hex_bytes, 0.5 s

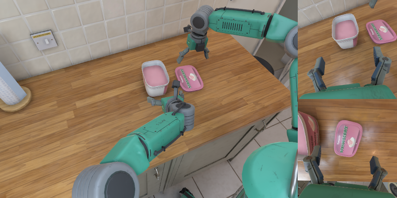R 206 666 700, 0 100 0, 97 0 23, 116. L 68 681 501, -19 57 80, 97 0 23, 116. Base. Camera 792, 0 81 58, 100 0 0

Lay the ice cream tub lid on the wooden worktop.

done
